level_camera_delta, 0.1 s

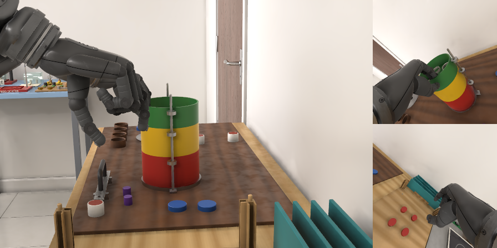R -91 155 615, 25 97 6, 93 -26 25, 28, tips 15 17 124, 15 77 126, 7 44 74, -10 40 66, -22 39 59. L -116 250 1169, 39 90 18, -79 43 -43, 0, tips 15 -39 123, 23 -55 125, 7 -55 125, -10 -43 56, -22 -42 51. Base. Camera 456, 0 24 97, 100 2 0

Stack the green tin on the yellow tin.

R500500500500500500501t500500500m500500500r500500500l500500500 L500502500500500500502t500501500i500498500m499499500r500500500l500500500 B500500500
